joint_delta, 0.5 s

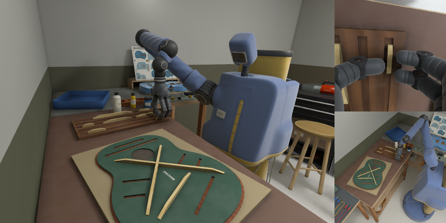R joints 146 47 -113 138 -71 38 96, 485 -198 29, 1 6 -100, 9 99 6, 14, tips 0 -19 158, 15 18 160, -15 17 160. Torso joints 346. Base. Camera 1038 541 377, -60 -73 -33, -78 62 3

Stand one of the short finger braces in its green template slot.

R489502499506504486507500t500500499i500500500m500499500 B500500500
